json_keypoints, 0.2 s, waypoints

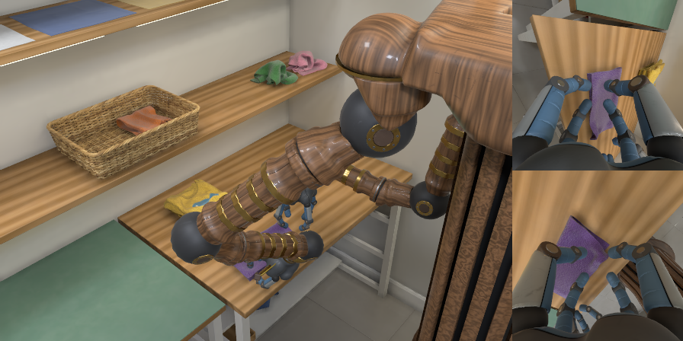R 563 -123 98, 5 0 -100, -97 23 -5, 60, tips 0 -40 179, 40 0 179, 0 40 179, -40 0 179. L 515 105 68, 68 0 -74, 52 71 48, 40, tips 0 30 179, 30 0 179, 0 -30 179, -30 0 179. Base. Camera -294 917 1196, 59 -59 -55, -72 -69 -3
{"right": {"points": [556.7, -123.0, 217.8, 601.8, -132.3, 100.0, 524.0, -113.6, 95.9], "thumb": [0.0, -39.9, 178.7], "index": [39.7, 0.4, 179.0], "middle": [0.2, 39.7, 179.2], "ring": [-39.7, 0.4, 178.8]}, "left": {"points": [433.9, 104.9, 156.7, 531.0, 125.9, 82.8, 499.6, 83.3, 54.0], "thumb": [0.0, 29.9, 178.7], "index": [29.8, 0.3, 178.9], "middle": [0.2, -30.0, 178.8], "ring": [-29.8, 0.0, 179.2]}, "base": [0.0, 0.0, 0.000]}

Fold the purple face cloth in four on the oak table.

{"right": {"points": [557.0, -127.5, 226.6, 599.7, -141.2, 108.3, 524.1, -114.4, 105.1], "thumb": [0.0, -40.0, 178.7], "index": [39.9, 0.4, 178.9], "middle": [0.2, 39.9, 179.2], "ring": [-39.9, 0.4, 178.7]}, "left": {"points": [448.3, 98.2, 186.4, 537.5, 119.9, 103.4, 503.6, 76.9, 77.7], "thumb": [0.0, 30.0, 178.7], "index": [29.3, 0.3, 178.9], "middle": [0.3, -30.1, 178.8], "ring": [-29.9, 0.0, 179.2]}}
